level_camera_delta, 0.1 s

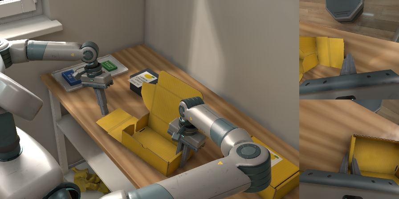R 144 1019 1018, -6 100 6, -74 -9 66, 9. L -155 998 1281, 21 96 -19, -81 28 52, 0. Base. Camera 1034, 2 59 81, 100 -3 0

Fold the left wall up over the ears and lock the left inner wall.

R499513501501500501491 L508520495491499490500 B500500500
